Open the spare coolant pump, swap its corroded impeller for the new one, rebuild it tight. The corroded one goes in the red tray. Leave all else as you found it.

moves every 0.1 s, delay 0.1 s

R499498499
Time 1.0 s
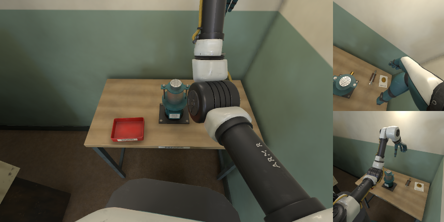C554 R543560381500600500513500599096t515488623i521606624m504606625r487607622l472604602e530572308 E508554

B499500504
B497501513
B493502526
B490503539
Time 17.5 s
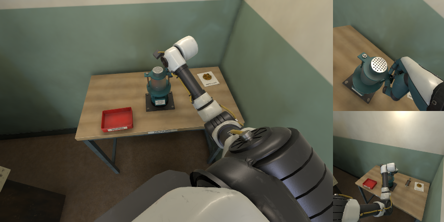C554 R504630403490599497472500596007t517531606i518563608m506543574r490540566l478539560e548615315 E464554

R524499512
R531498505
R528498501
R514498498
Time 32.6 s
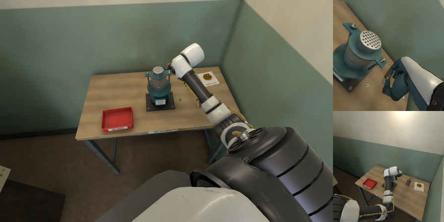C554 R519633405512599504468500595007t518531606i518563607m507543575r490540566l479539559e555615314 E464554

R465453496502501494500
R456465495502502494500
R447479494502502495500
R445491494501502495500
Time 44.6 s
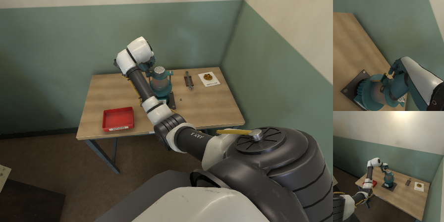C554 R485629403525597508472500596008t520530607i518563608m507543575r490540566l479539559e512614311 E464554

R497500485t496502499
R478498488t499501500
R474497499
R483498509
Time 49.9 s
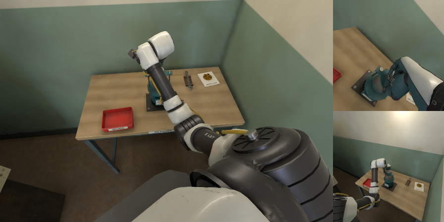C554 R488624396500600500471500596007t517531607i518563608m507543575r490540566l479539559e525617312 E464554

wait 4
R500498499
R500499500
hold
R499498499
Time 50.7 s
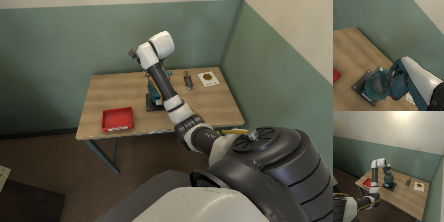C554 R488624397500600500471500596007t517531607i518563608m507543575r490540566l479539559e525617312 E464554

hold
hold
R495499501500506500500t500497500i500503500
R491500503500512500500
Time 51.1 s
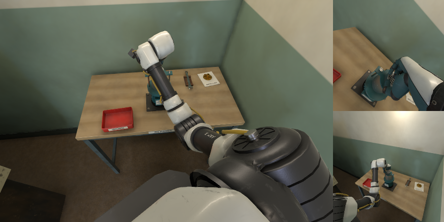C554 R488624397500600500472500596007t517531606i518563608m507543575r490540566l479539559e524617312 E464554

R488501505500516500500
R487501505500517499500
R487501505501517499500
R488502504501515500500
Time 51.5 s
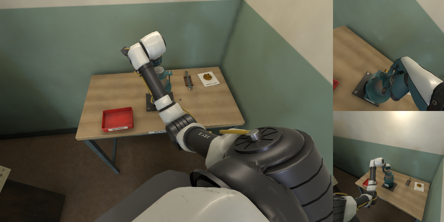C554 R484625399500600500493500600011t517528606i518566608m507543575r490540566l479539559e513614311 E464554

R493505502501510500500
R498508501
R500509499
R500508499
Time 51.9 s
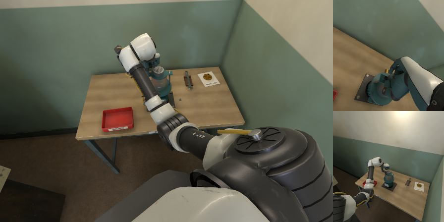C554 R481627401500600500505500600011t517528606i518566608m507543575r490540566l479539559e511614310 E464554

R500505498
R500503498
R500501498
hold
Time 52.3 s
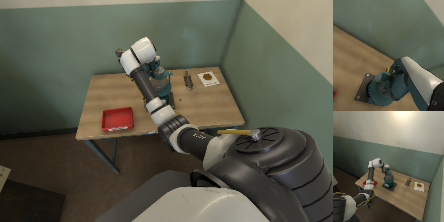C554 R481630401500600500504500600011t517528606i518566608m507543575r490540566l479539559e511615310 E464554

hold
hold
Rt500505500i500495500
hold
Ri500495500
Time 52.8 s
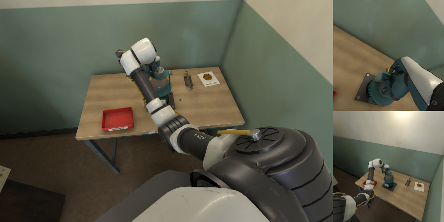C554 R481630401500600500504500600006t517532607i518562608m507543575r490540566l479539559e511615310 E464554

Rt500501500i500495500
Rt500497500i500495500
Ri500495500
Rt500501499i500498499
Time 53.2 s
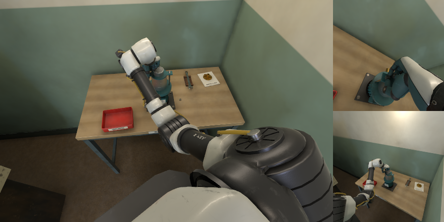C554 R481630401500600500504500600005t517530607i518557608m507543575r490540566l479539559e511615310 E464554

Rt501508497i501494496m500500497r500500498l500500498
Rt501513494i502490493r500500497l501500497
Rt502513493i503489493m500500497
R499497499500499500500t502513494i503488493m500500497r500500497l501501497
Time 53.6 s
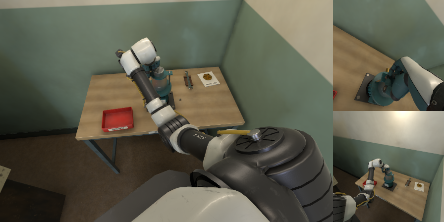C554 R481630401500600500504500600001t517534605i519556607m507543572r490540563l479539557e511615310 E464554

R499496499500496500500m500500497r500500497
R499494499500492500500i502487493m500500497l500500498
R500495499500488500500m500500497r500500497l500500498
R500495499500486500500
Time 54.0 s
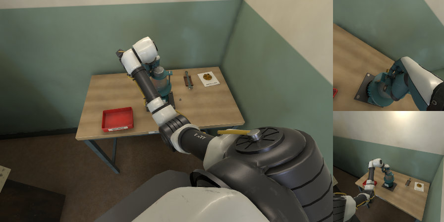C554 R481629401500600500495500600000t517534606i519556607m507543568r490540560l479540554e513615310 E464554

R500495499500487500500m500500497r500501497l500501498
R499492499500491500500
R500489499500495500500m500500497l500501498
R501483498m500501498r499501498
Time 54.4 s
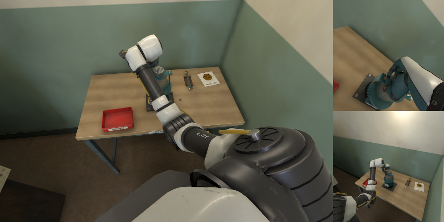C554 R481627401500600500482500598000t518534606i519556607m507543565r490541558l479541552e515614312 E464554

R502478495
R505480489
R512488481500499500500m500501499r500502499l500501500
R521497472
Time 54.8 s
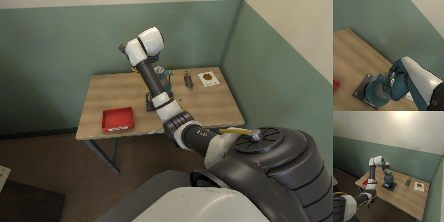C554 R484621398500600500481500598001t518534606i519556607m507545563r490542556l478541551e517615312 E464554

R532502464500498500500
R540508462500497500500
R545514464500496500500
R548521469499496500500
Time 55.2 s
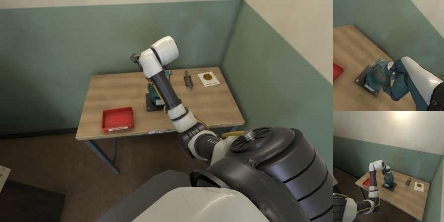C554 R498624385500600501478499597001t518534606i519556607m507545563r490543556l478542551e536623305 E464554

R547527475499496500500
R544534481499496500500
R540540487500495500500
R535546491500495500500
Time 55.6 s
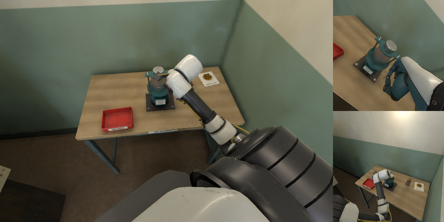C554 R515637377500600500472500596001t518534606i519556607m507545563r490543556l478542551e571619297 E464554

R530550495500496500500
R524554497500496500500
R519557499500496500500
R513558499500497500500
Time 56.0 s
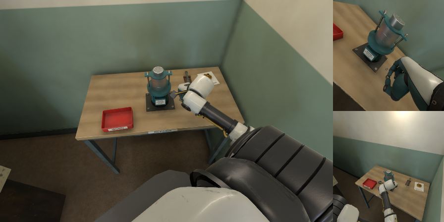C554 R526658376500600500466500594001t518534606i519556607m507545563r490543556l478542551e583615289 E464554

R509558500500497500500
R505554499
R502545500
R499532500
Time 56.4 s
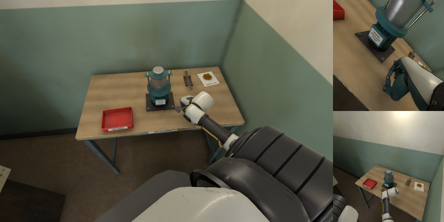C554 R529679376500600499464500593001t518534606i519556607m507545563r490543556l478542551e576622283 E464554

R499521500
R499511499
hold
hold
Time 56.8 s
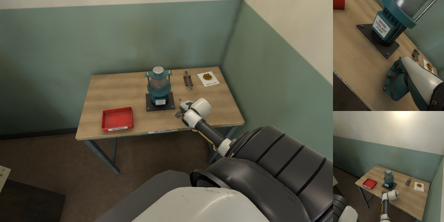C554 R528686376500600500464500593001t518534606i519556607m507545563r490543556l478542551e573624282 E464554

hold
hold
hold
R499498501
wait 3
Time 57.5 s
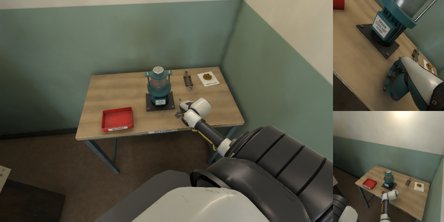C554 R528685376500600500464500593001t518534606i519556607m507545563r490543556l478542551e572624282 E464554

R499499499500499500500t501509496i502490494
Rt500503499i501496499
Rt500499500i500501500
Rt500496501i500503500
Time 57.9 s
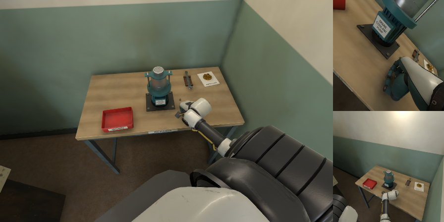C554 R528685376500600500463500593003t518534606i519558609m507545563r490543556l478542551e573624282 E464554

R499498500t500495501i499504499
R499497500t500492501i499509499m500499505r500498504l501498503
R499489500t500496500i499507500m500498507l500499503
R499480500t500499499m500499508r500498507l501498505
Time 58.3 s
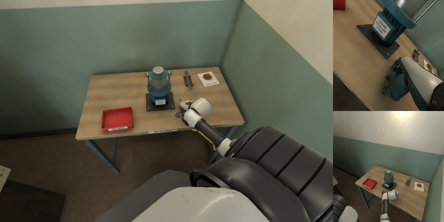C554 R528684376500600500463500593014t518526607i517566607m507544567r490542559l478541553e573624283 E464554

R499466500m499500506r500499504l500499503
R499456499m499500504r500500504
R498446501m500500503r500500502l500500502
R496442502r500500502
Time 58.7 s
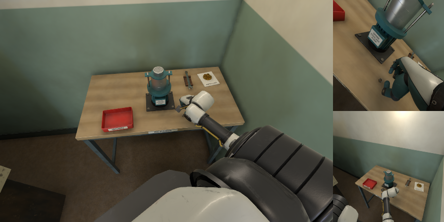C554 R528669376500600500463500593013t518527606i517567608m506543573r490541564l478540557e582618286 E464554

R493441504r500500502
R490440505l500500502
R487441508r500499501
R484442511l501500501
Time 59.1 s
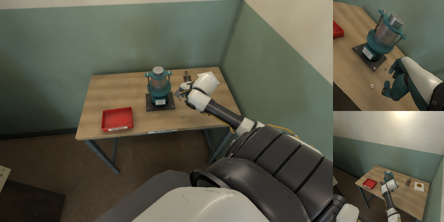C554 R525646378500600500463500593013t518527606i517567608m507543574r490541566l478540559e589606297 E464554

R480445514
R476448518
R470453522
R465459526
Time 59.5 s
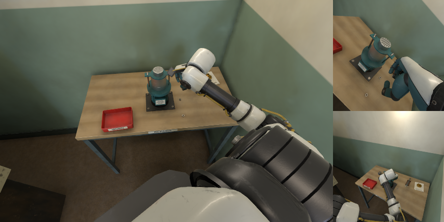C554 R517627385500600500463500593013t518527606i517567608m507543574r490540566l479540559e577609308 E464554

R460467529
R458474531
R459483529
R464490526
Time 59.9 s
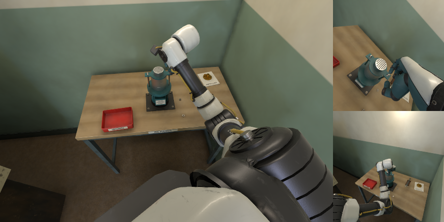C554 R501616396500600499463501593013t518527606i517567608m507543574r490540566l479540559e543613317 E464554

R474498518
R483501511
R493502504
hold
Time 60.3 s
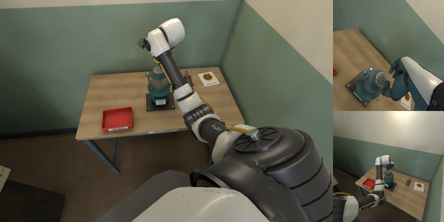C554 R494617402500600499463501593013t518527606i517567608m507543574r490540566l479540559e531612319 E464554

R500499499501501500500
hold
hold
hold
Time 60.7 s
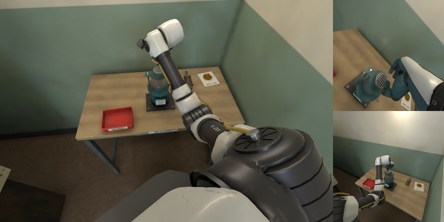C554 R494617402500600500464500593013t518527606i517567608m507543574r490540566l479540559e531612319 E464554

hold
hold
R501498497
hold
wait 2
